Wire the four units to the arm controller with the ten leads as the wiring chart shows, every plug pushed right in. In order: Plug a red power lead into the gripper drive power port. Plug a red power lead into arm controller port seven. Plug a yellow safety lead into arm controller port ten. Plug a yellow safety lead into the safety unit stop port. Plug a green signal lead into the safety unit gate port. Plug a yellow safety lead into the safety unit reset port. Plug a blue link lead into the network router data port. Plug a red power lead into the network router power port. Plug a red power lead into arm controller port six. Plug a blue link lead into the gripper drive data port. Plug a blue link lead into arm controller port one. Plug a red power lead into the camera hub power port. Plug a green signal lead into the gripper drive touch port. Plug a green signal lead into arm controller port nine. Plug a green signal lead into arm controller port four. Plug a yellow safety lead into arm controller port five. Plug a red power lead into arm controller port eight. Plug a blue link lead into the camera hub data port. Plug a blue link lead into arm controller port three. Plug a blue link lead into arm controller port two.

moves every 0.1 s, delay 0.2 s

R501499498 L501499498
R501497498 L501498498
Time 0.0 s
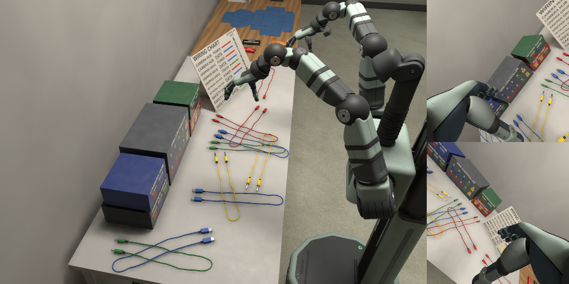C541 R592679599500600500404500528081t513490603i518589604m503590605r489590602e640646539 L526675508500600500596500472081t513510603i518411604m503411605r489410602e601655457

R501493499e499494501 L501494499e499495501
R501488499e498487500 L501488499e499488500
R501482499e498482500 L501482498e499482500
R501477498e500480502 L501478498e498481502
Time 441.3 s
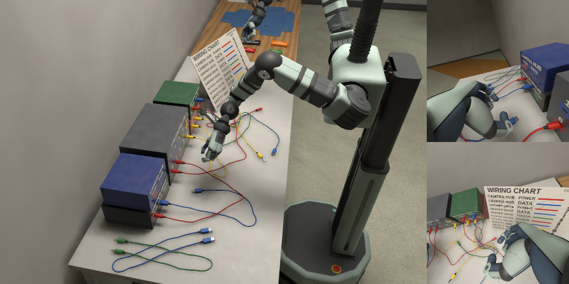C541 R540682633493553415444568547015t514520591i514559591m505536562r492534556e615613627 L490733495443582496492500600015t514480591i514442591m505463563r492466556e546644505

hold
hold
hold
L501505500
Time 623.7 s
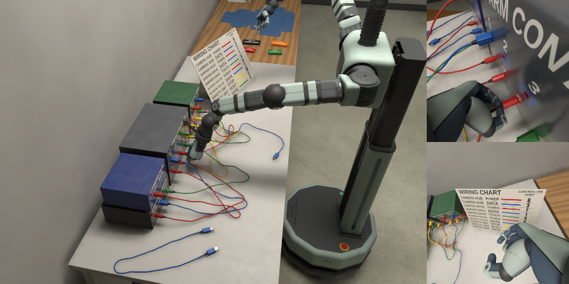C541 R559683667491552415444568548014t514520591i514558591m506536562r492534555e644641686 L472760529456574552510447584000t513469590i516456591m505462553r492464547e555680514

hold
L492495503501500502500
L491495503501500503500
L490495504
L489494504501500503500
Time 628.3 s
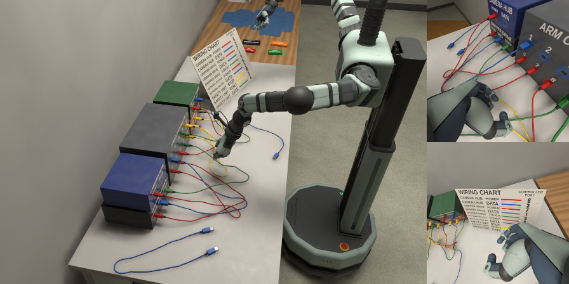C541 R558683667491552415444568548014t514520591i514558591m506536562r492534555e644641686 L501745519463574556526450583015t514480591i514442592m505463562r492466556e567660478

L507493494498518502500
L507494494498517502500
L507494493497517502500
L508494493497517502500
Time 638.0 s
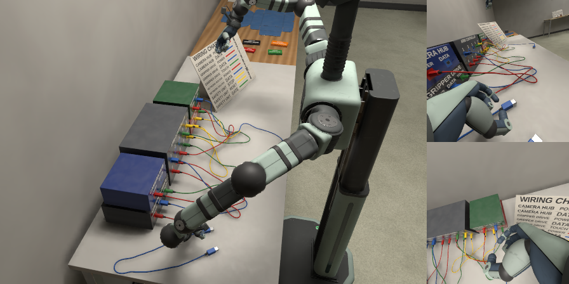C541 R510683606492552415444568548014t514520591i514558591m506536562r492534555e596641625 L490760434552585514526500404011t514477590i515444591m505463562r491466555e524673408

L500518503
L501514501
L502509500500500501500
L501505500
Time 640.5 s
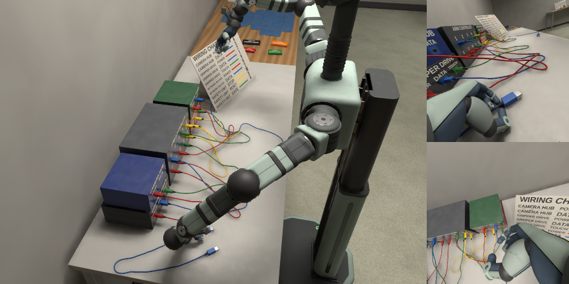C541 R510683606492552415444568548014t514520591i514558591m506536562r492534555e596641625 L489771438548587514527500404004t515473590i515451592m505463563r492466556e523681410

Lt499496500i500505499
Lt500499499i500502499m500500499r500500499
Lt500495498i501506497m500500498r500500498
Lt501491495i502509494m500500497r500500497
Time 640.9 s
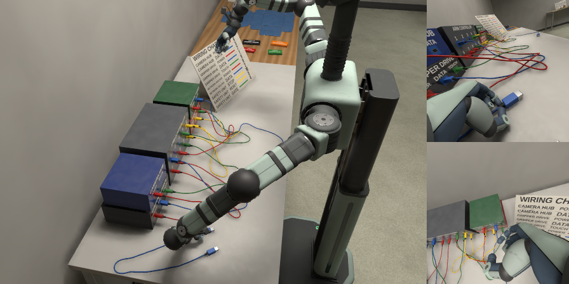C541 R510683606492552415444568548014t514520591i514558591m506536562r492534555e596641625 L489771438548587514527500404000t515471591i516455592m505463563r492466556e523681410

Lt500493497i501507496m500500497
Lt500496499i501504498m500500497r500500498
L501498500m500500497r500500498
L501496500r500500498
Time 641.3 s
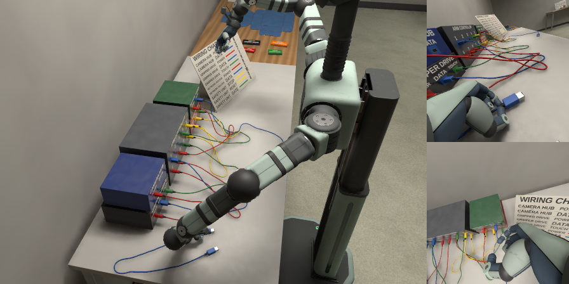C541 R510683606492552415444568548014t514520591i514558591m506536562r492534555e596641625 L489771438548586514527500404000t515470590i516457591m505463560r492466553e523681410

L501492500t500495498m500500497r500500498
L501488501
L501484500i500505497m500500498r500500498
L501481500
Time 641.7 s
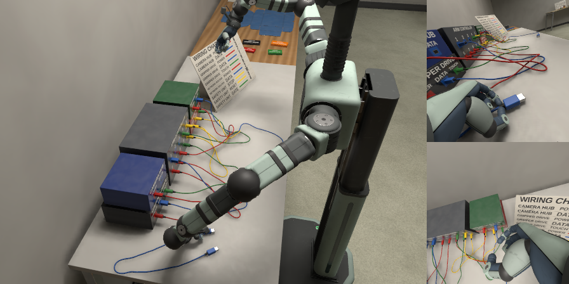C541 R510683606492552415444568548014t514520591i514558591m506536562r492534555e596641625 L489769438548587514527500404000t514470590i517456592m505463556r492466551e523678409

L501484500t501495498m500499498r500499498
L501489500
L501494500
L501497500
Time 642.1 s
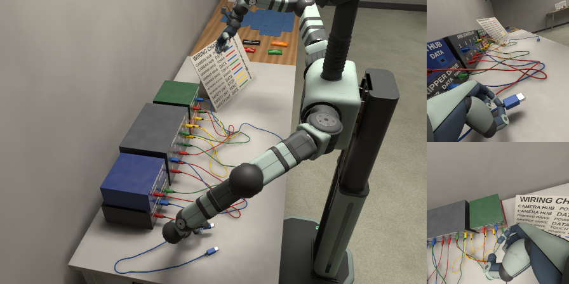C541 R510683606492552415444568548014t514520591i514558591m506536562r492534555e596641625 L489763438548587514527500404000t514470590i516456592m505463554r492466549e524674408

hold
hold
L501495499500497499500
L500491499500494498500
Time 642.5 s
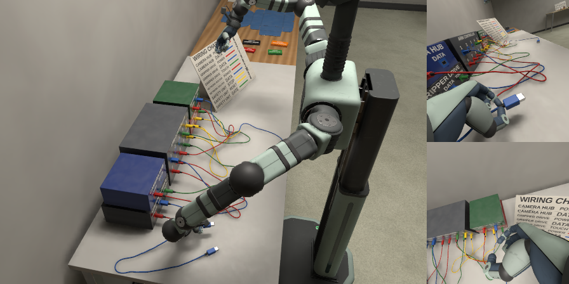C541 R510683606492552415444568548014t514520591i514558591m506536562r492534555e596641625 L489761438548587514527500404000t514470590i516456592m505462553r492465548e524673408

L500484498501490498500
L500479496502486497500
L500477496502484496500
L499477497501484496500
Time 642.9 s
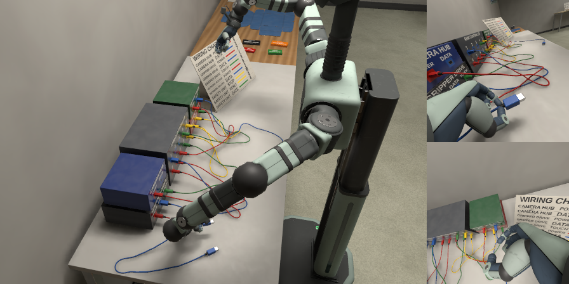C541 R510683606492552415444568548014t514520591i514558591m506536562r492534555e596641625 L488757437549585519536500407000t514470590i516456592m505462553r492465548e527670405

L500481499501483498500
L501485502501482499500
L501487503500483499500e525504482
L501488503500483500500
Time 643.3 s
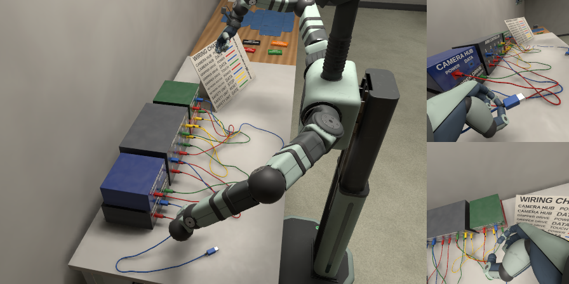C541 R510683606492552415444568548014t514520591i514558591m506536562r492534555e596641625 L488747437545582535561500421000t514470590i516456592m505462553r492465548e539667394

L502489504500482500500
L502489504500482500500
L502489504500483500500
L502489504500483501500r500499499
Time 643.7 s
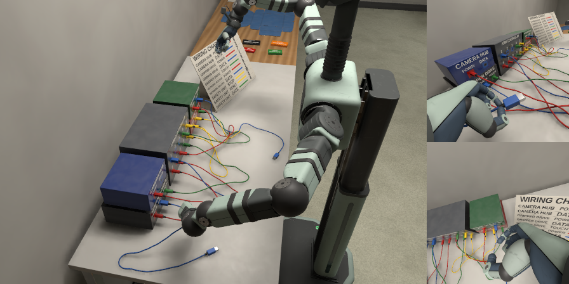C541 R510683606492552415444568548014t514520591i514558591m506536562r492534555e596641625 L487743439536582545578500438000t514470590i516456592m505462553r492465548e549669388

L501489504499482501500
L501490505499482500500
L501490506500483500500
L501491506500483500500
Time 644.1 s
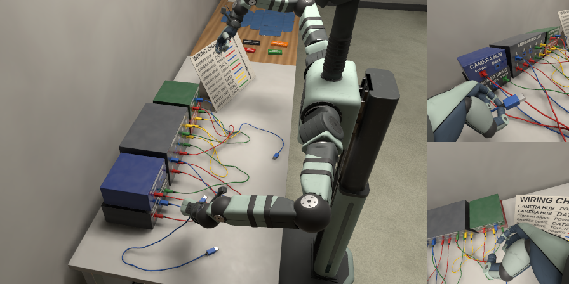C541 R510683606492552415444568548014t514520591i514558591m506536562r492534555e596641625 L487738440522582553592500461000t514470590i516456592m505462553r492464547e562678383

L501492507500482500500
L501493508500482500500
L500493508500483501500
L500493508500483501500
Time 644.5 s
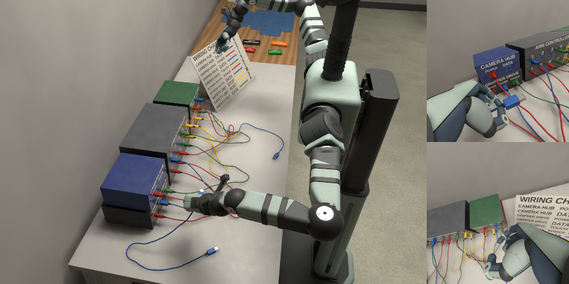C541 R510683606492552415444568548014t514520591i514558591m506536562r492534555e596641625 L487735443507582557599500488000t514470590i516456592m505462553r492464547e570685382

L501493508501482500500
L501493509501482500500
L500494509500483501500
L500494509500483501500
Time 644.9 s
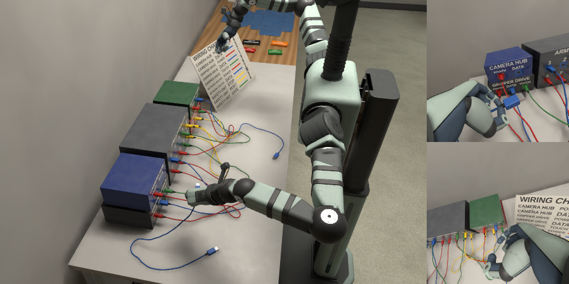C541 R510683606492552415444568548014t514520591i514558591m506536562r492534555e596641625 L486732447489581557598500519000t514470590i516456592m505462553r492464547e571686382

L500494508500482500500
L500495508500482500500
L501498509500482500500
L501501510500482500500
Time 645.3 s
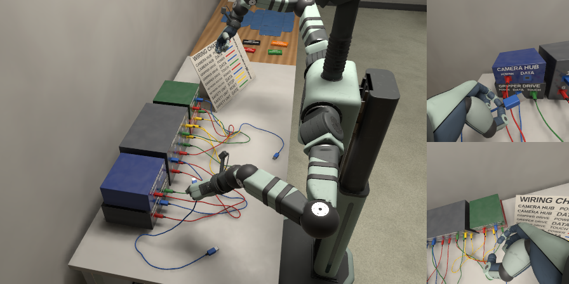C541 R510683606492552415444568548014t514520591i514558591m506536562r492534555e596641625 L485729451474581553590500544000t514470590i516456592m505462553r492464547e560676384

L500502510500484501500
L500502509500485501500
L500503509500486500500
L500502510501485500500t501493497i501506496
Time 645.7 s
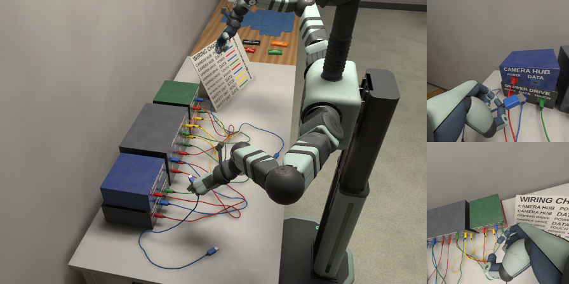C541 R510683606492553415444568548014t514520591i514558591m506536562r492534555e596641625 L485730455463581546577500563000t514470590i516456592m505462553r492464547e541658394

L500502510501484501500i501507496e460477586
L499503510500483501500t501492496i502508495e472484586
L499504510500482501500t501491495i502509494e484491577
L498505511500482501500t501490495i502510494e493497565
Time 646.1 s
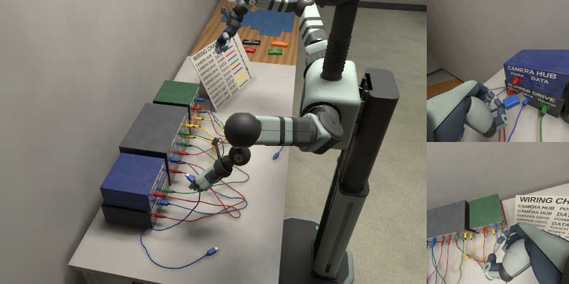C541 R510683606492552415444568548014t514520591i514558591m506536562r492534555e596641625 L484731459453580537562500578000t514470590i516456592m505462553r492464547e519644428

L496508511500482501500t501493497i501507496m500500499e497501553
L493512512500484500500i501506497e500506546
L489515513500486500500t501495498i500505497e500510538
L486515513500489500500e500511529
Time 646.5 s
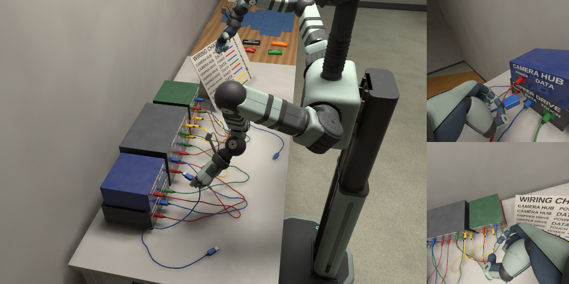C541 R510683606492552415444568547014t514520591i514558591m506536562r492534555e596641625 L482734464444580523539500592000t514470590i517457592m505462553r492464547e514642458

L485513511500492500500m500500501e502509525
L484509507e503505519
L484505504501499500500e501503509
L488503502e499504502
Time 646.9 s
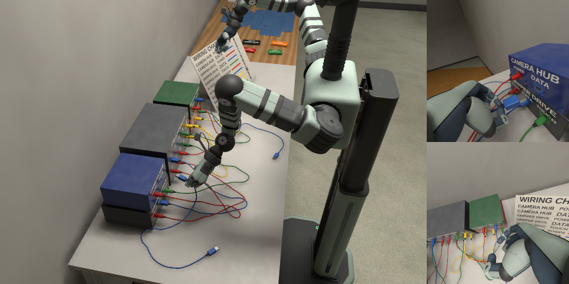C541 R510683606492552415444568548014t514520591i514558591m506536562r492534555e596641625 L476741470441580513522500598000t514470590i516457592m505462552r492464547e515646472

L493502500500500500500
L497500499
hold
hold
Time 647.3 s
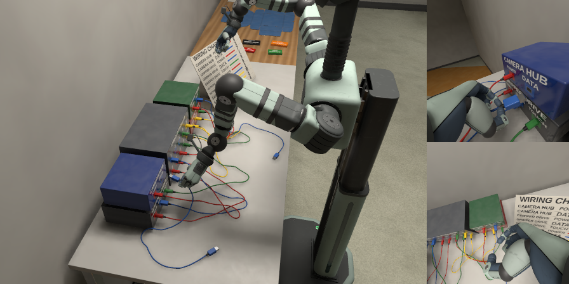C541 R510683606492552415444568547014t514520591i514558591m506536562r492534555e596641625 L470743471441580513521500598000t514470590i516457592m505462553r492464547e515647474

hold
hold
hold
L501500498
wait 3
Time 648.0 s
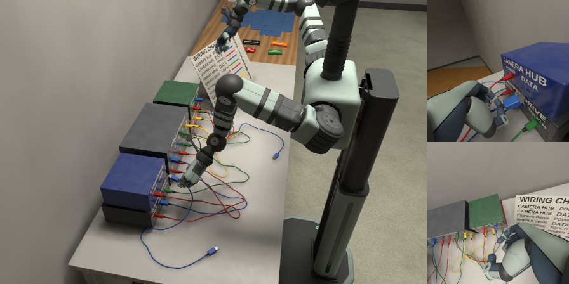C541 R510683606492552415444568547014t514520591i514558591m506536562r492534555e596641625 L470743471441580513521500598000t514470590i516457592m505462553r492464547e515647474

L499501498500497498500
L498502498500494497500
L496502498500492496500
L495502497500491495500
L496502497500492495500
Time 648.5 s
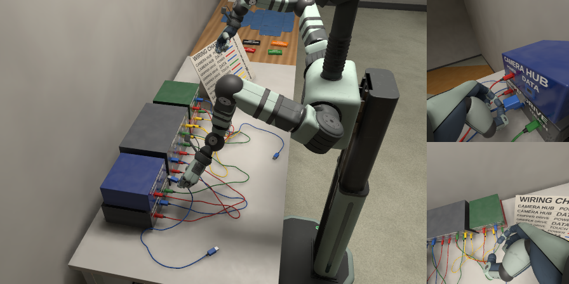C541 R510683606492552415444568547014t514520591i514558591m506536562r492534555e596641625 L469743471443582509515500599000t514470590i516457592m505462553r492464547e514648474

L498501498500493496500
L499500498
hold
hold
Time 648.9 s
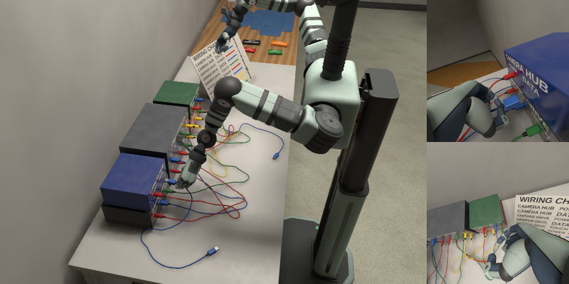C541 R510683606492552415444568547014t514520591i514558591m506536562r492534555e596641625 L467744470448585503505499600000t514470590i516457592m505462553r492464547e514649474

hold
L499499499
L496499499
L495499500
L495499500
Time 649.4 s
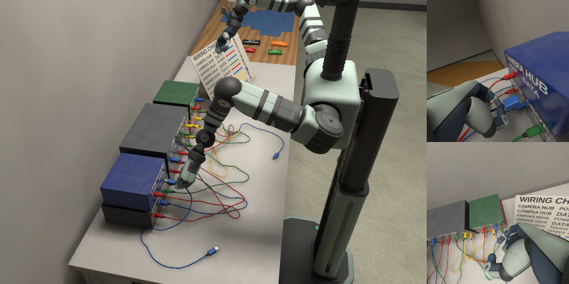C541 R510683606492552415444568547014t514520591i514558591m506536562r492534555e596641625 L467744470448585503504499600000t514470590i516457592m505462553r492464547e514650474

L496500500
L497500500
hold
hold
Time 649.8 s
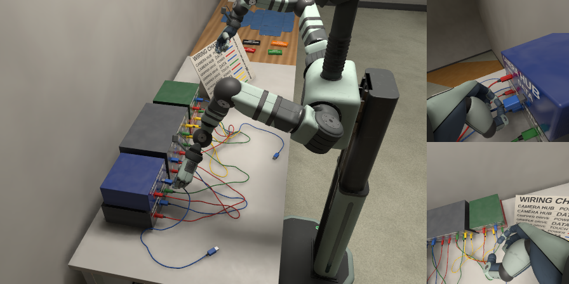C541 R510683606492552415444568547014t514520591i514558591m506536562r492534555e596641625 L464744470448585503504499600000t514470590i516457592m505462553r492464547e514650474

L500499499
hold
L499499500
hold
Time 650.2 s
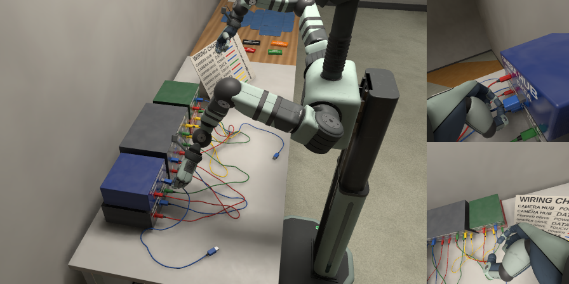C541 R510683606492552415444568547014t514520591i514558591m506536562r492534555e596641625 L464744470448585503504499600000t513470590i516456592m505462553r492464547e514650474

Lt502494497i501506496
Lt502493497i501507496
Lt502492496i502508495
Lt502491496i502509495
L499499499500499501500t502490495i502510494
L499498500500499504500t503490495
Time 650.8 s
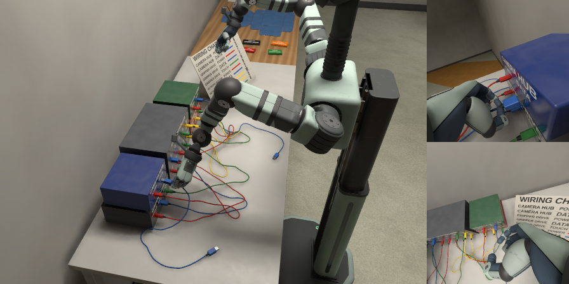C541 R510683606492552415444568547014t514520591i514558591m506536562r492534555e596641625 L464744471448586503504499600000t513470590i516456592m505462553r492464547e514650475

L499497501501500505500m500500499
L498497501501500506500
L498497501500500505500
hold
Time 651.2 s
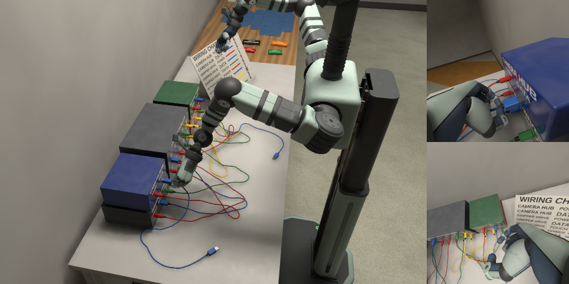C541 R510683606492552415444568547014t514520591i514558591m506536562r492534555e596641625 L463743471443582503503498600000t513470590i516457592m505462552r492464547e514651475

hold
hold
L498500499t504484491i503514489m500500501
L497499500t505479486i504519484
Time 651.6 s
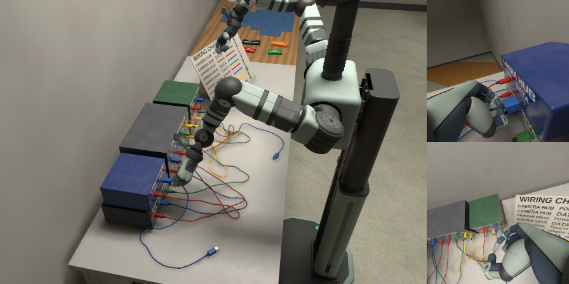C541 R510683606492552415444568547014t514520591i514558591m506536562r492534555e596641625 L463743471441581503503499600000t513470590i516457592m505462552r492464547e514651476

L495498501
L493498502
L491499502
L489499503t506480487
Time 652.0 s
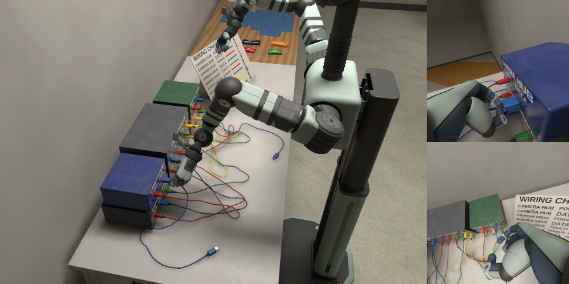C541 R511683606492552415444568547014t514520591i514558591m506536562r492534555e596641625 L462743471442581502503499600000t512468589i516457591m505462553r492464547e514651476

L488498503
L487498504
L487498504
hold
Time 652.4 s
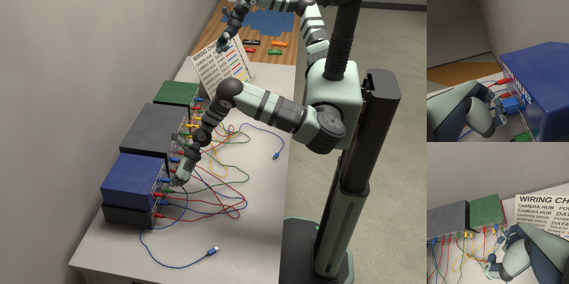C541 R511682606492552415444568547014t514520591i514558591m506536562r492534555e595641625 L462743471442582502503499600000t511468589i516456591m505462553r492464547e514652477

hold
hold
L496498500
L500499499
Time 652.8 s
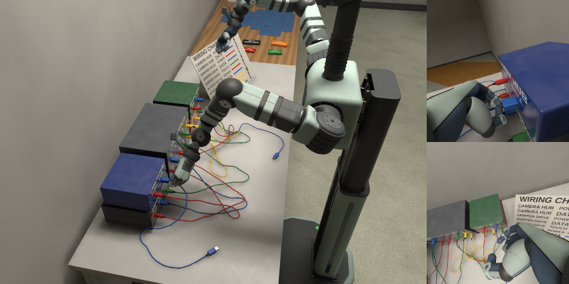C541 R511683606492552415444568548014t514520591i514558591m506536562r492534555e595641625 L461743472442581502503499600000t511468589i516456591m505462553r492464547e514652477

L501500499t505487492i503513490m500500502r500500501
Lt503500500i500498498m500503504r500502505
L500498499t502510501i498487500m500501508r500502507
Lt502512503i498486501m500500507r500500505
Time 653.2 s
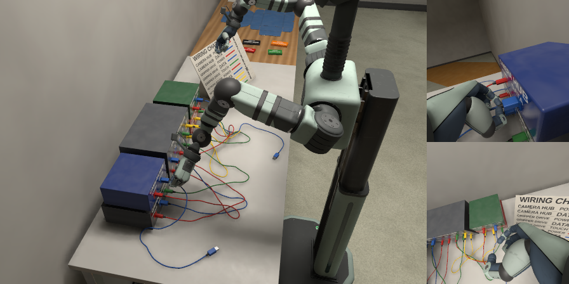C541 R510683606492552415444568548014t514520591i514558591m506536562r492534555e596641625 L461743472441581503503499600000t512468589i516456591m505463554r492464548e514652477

Lt502512502i498488501m500498504r500500504
Lt502509501i499495500m500499502
Lt501503500i500499500
L502499499t500499499
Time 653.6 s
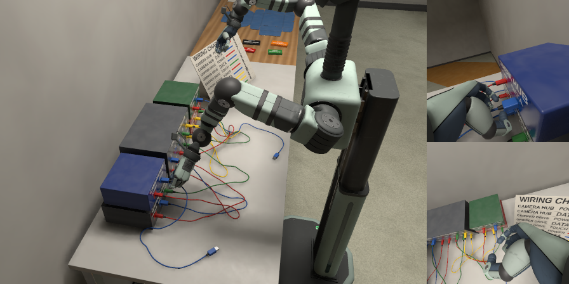C541 R510683606492552415444568548014t514520591i514558591m506536562r492534555e596641625 L461743472441581503504499600015t514480591i514441592m506463562r492466555e514651476

L505496498
L509491497
L515484497
L519478496500501500500e509477498
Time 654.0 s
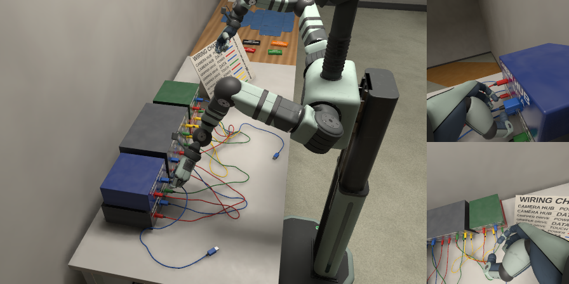C541 R510683606492552415444568547014t514520591i514558591m506536562r492534555e596641625 L462741471441581503504499600016t514480590i514441592m506463562r492466555e514649476

L519478494500503500500e512474500
L516483493500506500500e510477496
L511489491500511500500
L506495490500515500500
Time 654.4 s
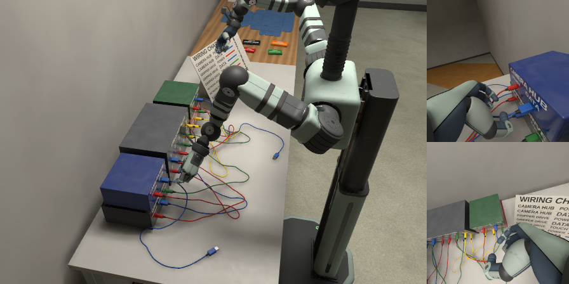C541 R510683606492552415444568547014t514520591i514558591m506536562r492534555e596641625 L470732470441581506509499600015t514480590i514441592m506463562r492466555e519639474

L505498489500517499500
L505498488500518499500
L506498486501518500500
L507498484501517500500
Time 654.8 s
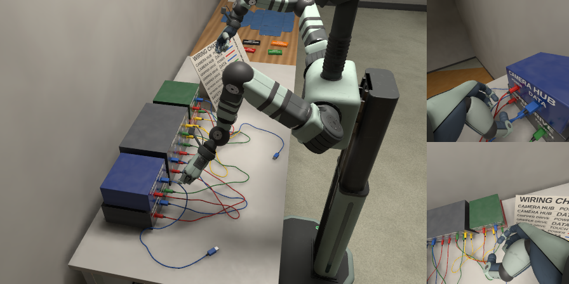C541 R510683606492552415444568547014t514520591i514558591m506536562r492534555e596641625 L472731466444581518530499595015t514480590i514441592m506463562r492466555e520634468

L508499483500517499500
L508499482500518499500
L508499481500518500500
L509500480500518500500
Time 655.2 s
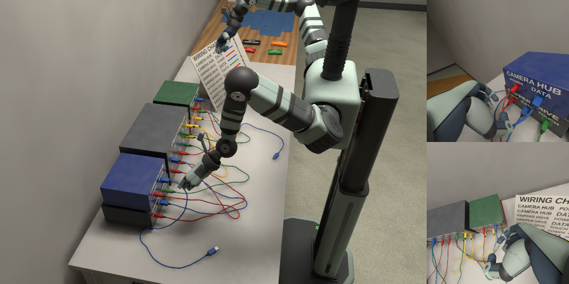C541 R510683606492552415444568547014t514520591i514558591m506536562r492534555e596641625 L475730460452581533555499584015t514480590i514441592m506463562r492466555e521630453

L509500479500518499500e530506422
L509500479500517499500e536509432
L509499479500518500500e540515438
L510500480500519500500
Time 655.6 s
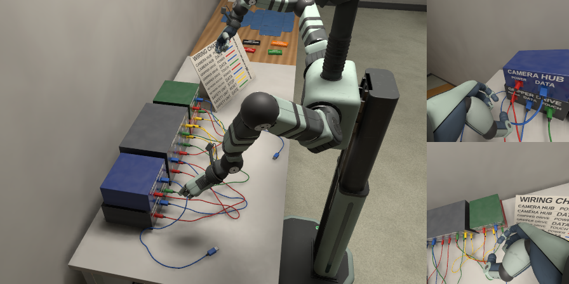C541 R510683606492552415444568547014t514520591i514558591m506536562r492534555e596641625 L479730452462582544575499567015t514480590i514441592m506463562r492466555e530630422

L510500481501519500500e532511467
L509501480501518500500e521502485
L509501479500518500500e511497496
L510502478500518500500e504496501
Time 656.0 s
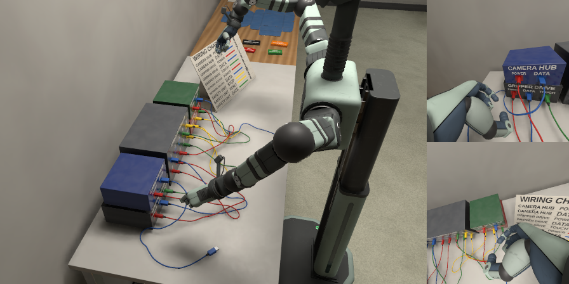C541 R510683606492552415444568548014t514520591i514558591m506536562r492534555e596641625 L483730443475581553590498544015t514480590i514441592m506463562r492466555e547636401

L510502478500518500500e499498502
L510503477500518500500e495501502
L509503478500518500500e492504502
L509504479500518500500e489507502
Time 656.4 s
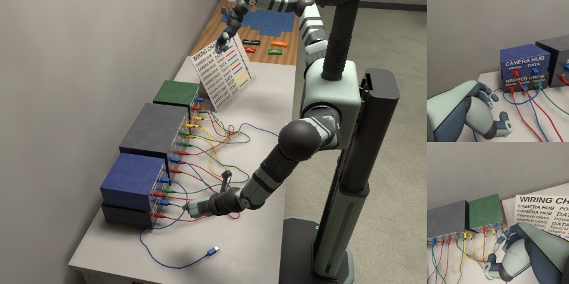C541 R510683606492552415444568548014t514520591i514558591m506536562r492534555e596641625 L488731434491581558599499517015t514480590i514441592m506463562r492466555e550634400

L509505479500518500500e488511501
L509506480500518500500e488514499
L509506481501517500500e492517495
L509507481501517500500
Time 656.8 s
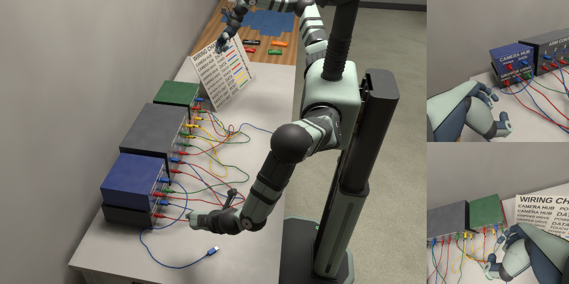C541 R510683606492552415444568548014t514520591i514558591m506536562r492534555e596641625 L492734424507582557599499489015t514480590i514441592m506463562r492466555e546637401

L509508482500517500500
L508509483500518500500
L507510485500518500500
L507511486500518500500
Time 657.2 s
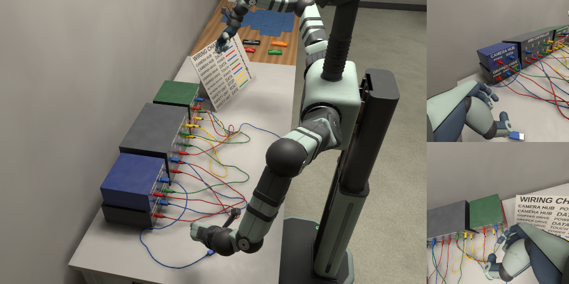C541 R510683606492552415444568548014t514520591i514558591m506536562r492534555e596641625 L496737415522582553593499463015t514480590i514441592m506463562r492466555e544645397

L506511487500518500500
L506512488500517500500
L506514490500517500500
L505515492500517500500
